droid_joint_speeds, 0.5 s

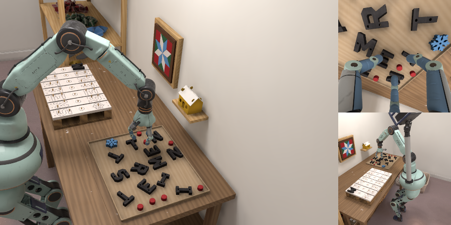R joints 23 31 94 6 48 -121, 470 -208 98, 0 1 -100, -8 100 1, 61, tips 0 -39 147, 33 19 147, -33 19 147. Torso joints 246. Base. Camera -41 -1250 1077, 42 70 -58, 88 -46 9

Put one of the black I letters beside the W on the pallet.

[0.36, 0.49, -0.75, 0.04, 0.29, -0.56, 0.57, 0.000, 0.000, 0.000, 0.000, 0.000, 0.000, 0.000, 0.000, 0.000, 0.000, 0.000, 0.000, 0.000]
